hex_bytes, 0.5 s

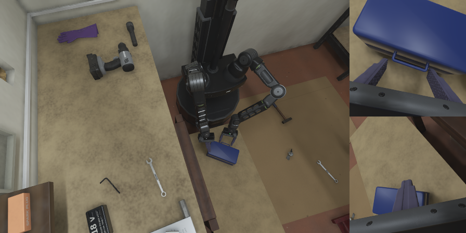R 245 1376 322, 26 79 -55, -94 34 4, 0. L 420 1549 424, -12 89 -44, -97 0 26, 88. Camera 1776, -1 92 39, 100 1 0

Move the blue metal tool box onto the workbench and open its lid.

3A49AEA247AE842880FFF69A5F573061CA4F8DF323
